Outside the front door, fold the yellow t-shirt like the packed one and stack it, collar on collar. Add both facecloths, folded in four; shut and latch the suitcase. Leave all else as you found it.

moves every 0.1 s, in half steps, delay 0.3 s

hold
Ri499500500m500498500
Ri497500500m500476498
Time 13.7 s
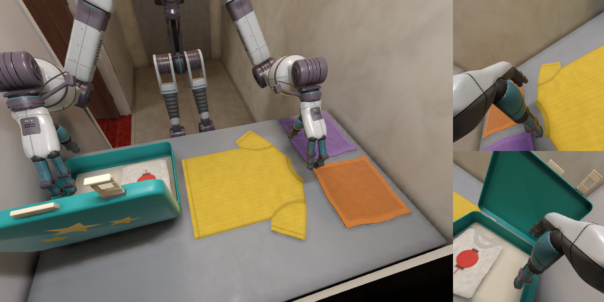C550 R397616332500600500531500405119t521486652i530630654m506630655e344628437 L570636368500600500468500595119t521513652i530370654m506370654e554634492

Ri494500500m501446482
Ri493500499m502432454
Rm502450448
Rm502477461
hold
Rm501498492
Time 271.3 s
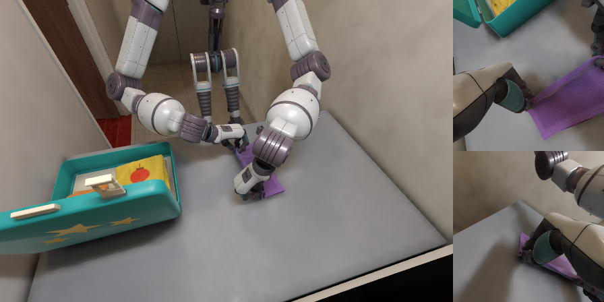C550 R515661391527596509591472531000t520543654i531561654m505561654e393628445 L530663342543589514584454528000t521455655i529436655m506437654e583600435

hold
L500500500
Rt504529490i498485494m501495497 Lt504469489i499518493m500506497
R500500500500500502500t502512495i499503500m501508500 L500498500498500502500t502486495i500502498m500493500
R500500500500500504500t501488499i499524502m500524501 L500498500498500506500t501513499i502479502m500480502e514500503
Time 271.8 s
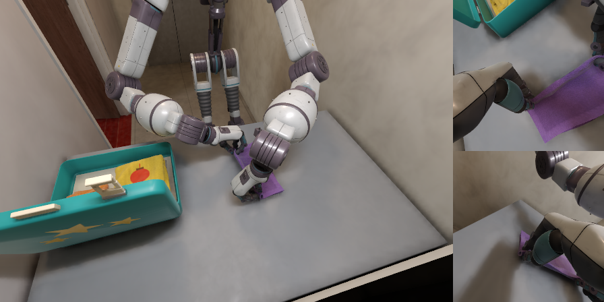C550 R514662390527596509591472531000t520543654i531561654m505561654e392628445 L529664341543589514584455528000t521455655i529436655m506437654e582600435

R500498502498500506500t501475500i499536501m500538503 L500498500497500508500t503523499i503466499m500467501
R498498500498500506500t502468500i499534498m500531500 L500496500497500510500t503527499i502466497m500474500
R498496498498500506500t500479500i500518498 L500496500495500512500t500522499i500479497m500486499
R498498500497500508500t500492499i500508498 L500496500495500512500t499510499m500492499
R498498500497500508500i500503500m500501500 L498496500495500512500i500499501
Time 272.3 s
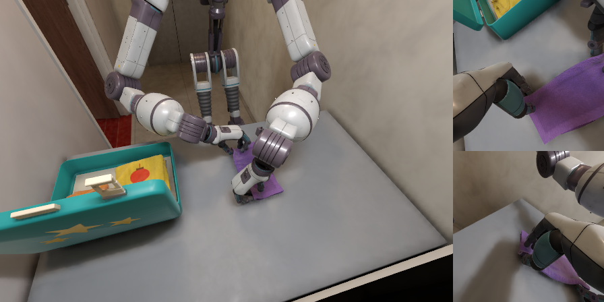C550 R514662390524597508592475531039t521529654i530586656m505590656e392628445 L529663341539591513586459529035t522469654i530414656m505413655e584601436

R498496500497500508500 L498496498495500514500m500496500
R498496500497500508500 L500498500497500514500
R498496498497500508500 L500496500495500514500
R498494498497500508500 L498494500495500514500
R498496500497500510500 L498494500497500514500
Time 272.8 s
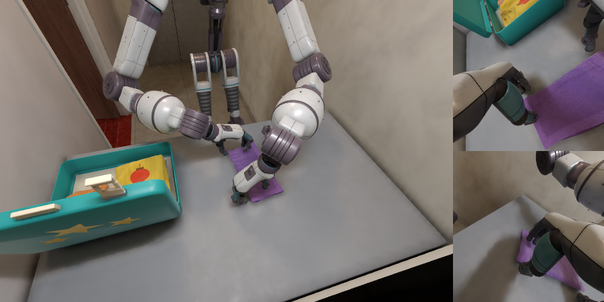C550 R513661390517598506593482531064t521515653i529600655m506600654e392626442 L528662341529595509590470531063t521484653i530400655m505401654e587603439

R498496500497500508500 L500496500497500514500
R498494500497500508500 L500496500495500512500
R500494500498500506500 L500496500495500510500
R500494500498500506500 L498494500497500510500
L498498500497500508500
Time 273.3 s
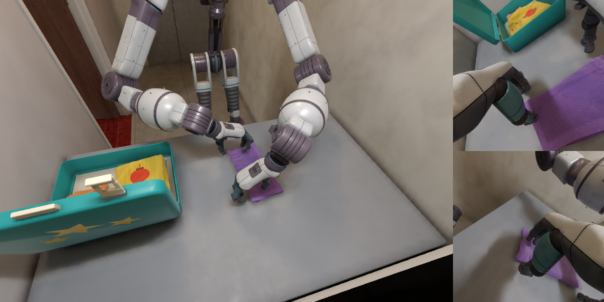C550 R512660389509600503594490531064t521515653i529600655m506600654e393625439 L527661341516599504593484532063t521484653i530401655m505401654e591607444

R500498500500500504500 L500498500498500506500
L500500500500500504500
hold
hold
hold
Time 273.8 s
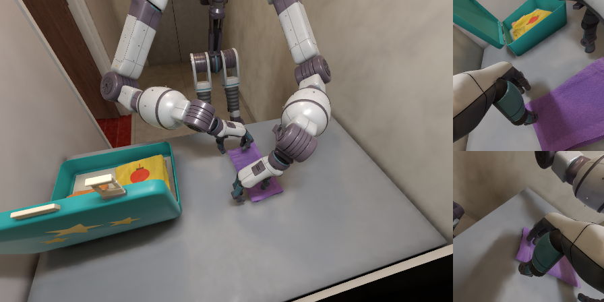C550 R511659389505600502595494531064t521515653i529600655m506600654e393624437 L527660341510600502594490532063t521484653i530401655m505401654e592609446

R500496498500504500500 L502494500500500502500
R500490498500508502500 L504490500498498504500
R500488498500510502500 L506488498498496504500
R502488498500512502500 L506488498500496504500
R502488498500514502500 L508486499500496504500
R502488496498514504500 L510486499498496504500
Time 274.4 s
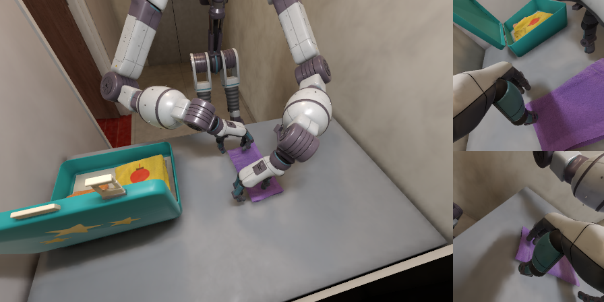C550 R511658389504600502596495528064t521515653i529600655m506600654e393624437 L527659341507600502594493533063t521484653i530401655m505401654e593609447

R504490496498514504500 L512488499498496506500
R506490496500516504500 L512486499498496506500
R504492494500518504500 L514486497500496506500
R505492492500518502500 L514486495500494506500
R505494492500522500500 L518486495500492504500
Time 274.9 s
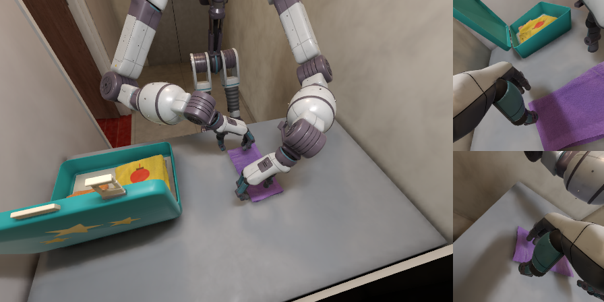C550 R512655388502600500599498515064t521515653i529600655m506600654e393624438 L530655340503600500593497537063t521484653i530401655m505401654e595610449

R507498490498528500500 L521486493498490500500
R509498489498532502500 L525486490498488500500
R511496487500532500500 L527486490500488500500
R515496485500532500500 L533486488500486500500
R515500485500532500500 L535488487500486500500
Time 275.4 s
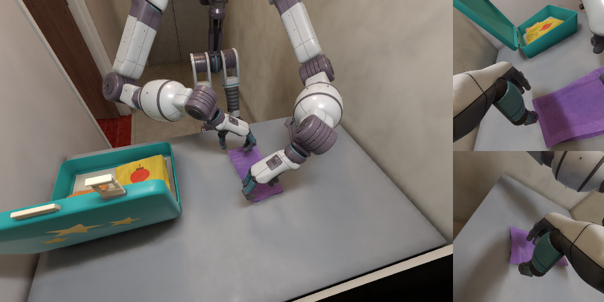C550 R513653386500600500600500496064t521515653i529600655m506600654e394626440 L534651339500600500591500542063t521484653i530401655m505401654e598610450

R515500485498534500500e528526522 L535490487500488500500
R517498485498534500500 L535488487500488500500
R517498485498534500500 L533488488500488500500
R517500483498534502500 L533490488500488500500
R519504483498534502500 L533494488500488500500
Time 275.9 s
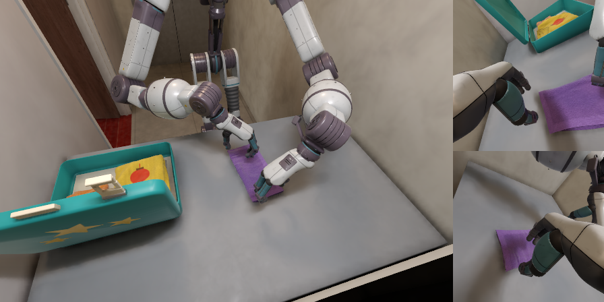C550 R517653382500600501594500466064t521515653i529600655m506600654e399631444 L543648335500600500585500553063t521484653i530401655m505401654e601608451

R521504482500534500500 L535494489500488498500
R521506484500534500500 L535494489500488498500
R521508482498534502500 L533492488498490500500
R519510483498532502500 L529494490498490500500
R519512485498530502500 L527496492500490500500
